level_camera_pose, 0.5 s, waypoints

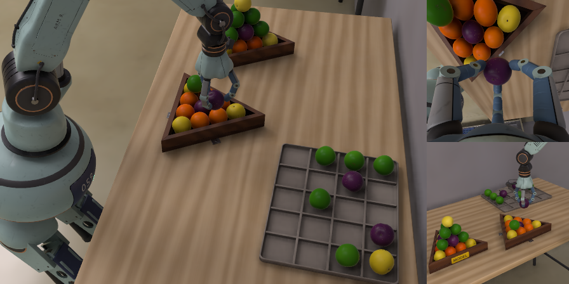R 3 964 1155, 1 100 0, 55 -1 -84, 47, tips 0 -32 146, 27 15 146, -27 15 146. Base. Camera 1113, 0 70 71, 100 0 0
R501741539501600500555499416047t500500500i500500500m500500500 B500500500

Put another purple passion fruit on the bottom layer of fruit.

R486742558500600500561500421032t500507498i491496497m510495497
